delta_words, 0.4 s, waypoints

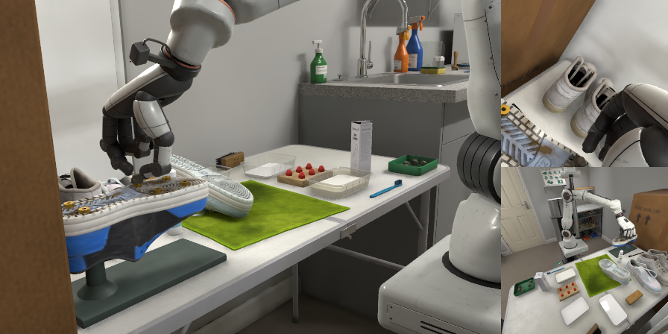R -190 208 778, -3 100 1, -82 -2 58, 9, tips 24 45 155, 25 88 156, 9 62 105, -14 57 94, -30 56 84. Base. Camera 1072, -1 24 97, 100 3 0

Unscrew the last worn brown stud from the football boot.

R right 2 up 1 near 1 tipaway 1 cw 41t500500500i500500501m500500499r500500500l500500500 B500500500
